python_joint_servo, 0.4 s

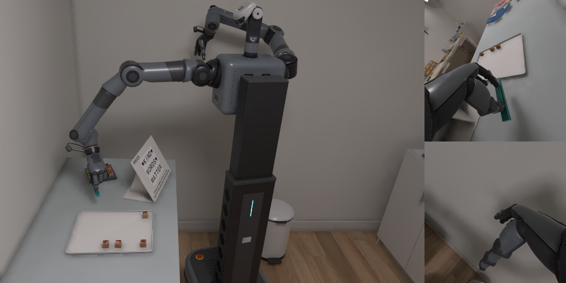R joints 103 38 -63 93 -107 95 -106, 498 86 551, 0 0 -100, 100 0 0, 96, tips 17 -13 122, 29 106 123, 6 107 125, -18 107 121. L joints 1 95 -91 60 -42 58 -40, 15 680 87, 0 -1 -100, 94 33 0, 21, tips 16 -20 124, 26 -71 124, 6 -44 64, -13 -42 57. Torso joints 846. Base. Camera -1386 691 959, 85 -32 -42, -32 -94 8
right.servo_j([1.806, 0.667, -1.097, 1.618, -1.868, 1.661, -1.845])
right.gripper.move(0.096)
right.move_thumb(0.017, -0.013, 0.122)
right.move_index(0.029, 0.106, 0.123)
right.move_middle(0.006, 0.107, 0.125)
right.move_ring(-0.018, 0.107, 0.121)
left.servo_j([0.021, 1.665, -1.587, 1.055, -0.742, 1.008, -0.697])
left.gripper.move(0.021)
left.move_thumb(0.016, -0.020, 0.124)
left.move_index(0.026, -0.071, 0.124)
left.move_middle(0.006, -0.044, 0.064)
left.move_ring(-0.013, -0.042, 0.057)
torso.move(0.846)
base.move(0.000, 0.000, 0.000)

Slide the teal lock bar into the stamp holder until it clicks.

right.servo_j([1.808, 0.667, -1.099, 1.618, -1.866, 1.660, -1.845])
left.servo_j([0.263, 1.621, -1.534, 1.086, -0.960, 1.168, -0.426])
left.gripper.move(0.005)
left.move_thumb(0.019, -0.033, 0.121)
left.move_index(0.025, -0.059, 0.122)
left.move_ring(-0.013, -0.041, 0.057)
